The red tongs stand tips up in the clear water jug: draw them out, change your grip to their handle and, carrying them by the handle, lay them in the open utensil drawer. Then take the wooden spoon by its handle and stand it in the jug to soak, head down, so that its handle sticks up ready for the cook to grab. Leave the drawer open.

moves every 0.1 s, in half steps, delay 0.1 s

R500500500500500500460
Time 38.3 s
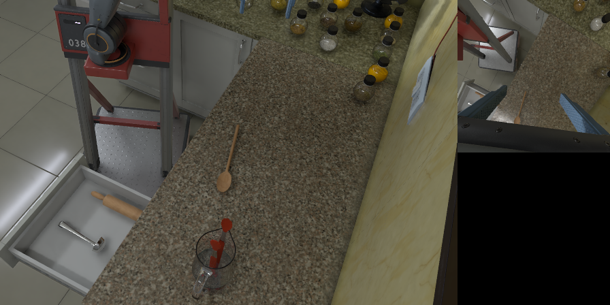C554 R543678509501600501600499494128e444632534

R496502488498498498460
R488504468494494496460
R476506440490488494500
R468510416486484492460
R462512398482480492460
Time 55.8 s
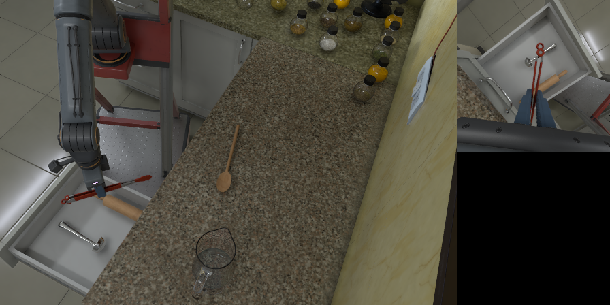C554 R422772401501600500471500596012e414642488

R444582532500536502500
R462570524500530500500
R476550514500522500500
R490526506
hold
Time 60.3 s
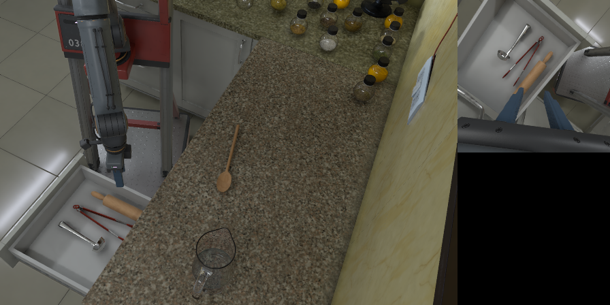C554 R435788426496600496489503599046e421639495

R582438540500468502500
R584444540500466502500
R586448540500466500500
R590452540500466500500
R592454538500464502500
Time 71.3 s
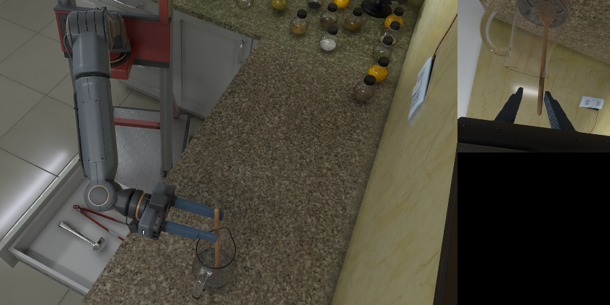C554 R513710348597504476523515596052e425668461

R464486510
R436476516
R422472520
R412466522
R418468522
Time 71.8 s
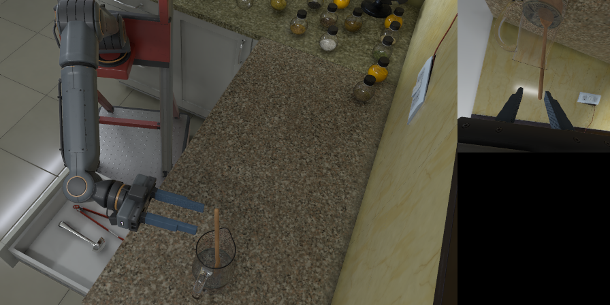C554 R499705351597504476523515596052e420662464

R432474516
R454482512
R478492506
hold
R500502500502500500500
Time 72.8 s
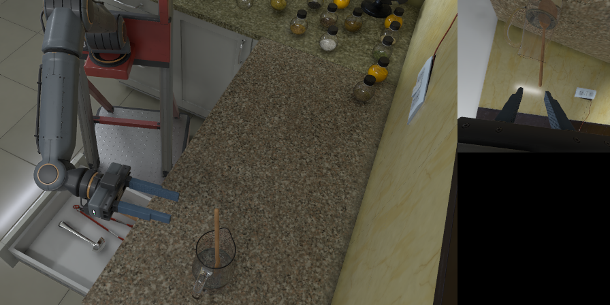C554 R486700355597504476523514596052e413657469

hold
hold
hold
hold
hold
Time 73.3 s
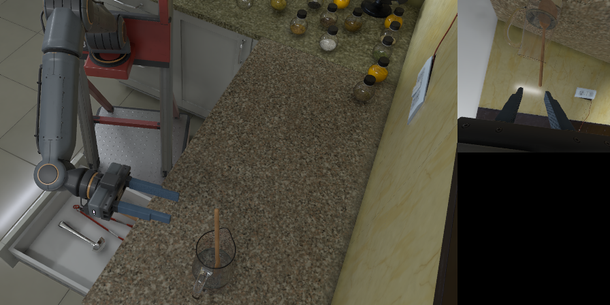C554 R486700355597504476523514596052e413657469

hold
hold
hold
hold
hold
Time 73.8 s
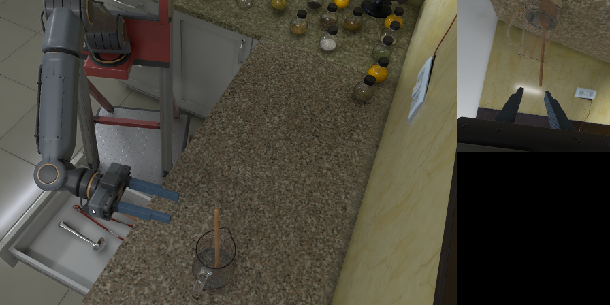C554 R486700355597504476523514596052e413657469

done
